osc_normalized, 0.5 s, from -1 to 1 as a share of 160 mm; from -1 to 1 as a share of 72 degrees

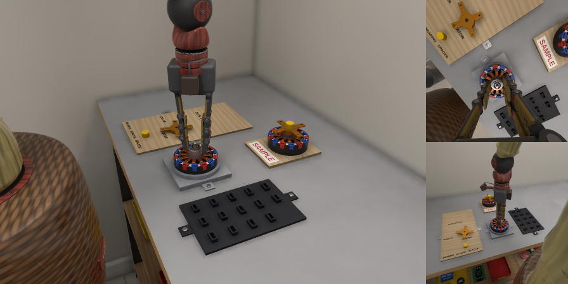R 399 192 76, 0 0 -100, 97 -24 0, 29. Camera 335 -479 471, 13 85 -51, 99 -16 -1

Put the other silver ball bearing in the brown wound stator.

[0.000, -0.005, 0.050, 0.000, 0.000, 0.000, 0.81]
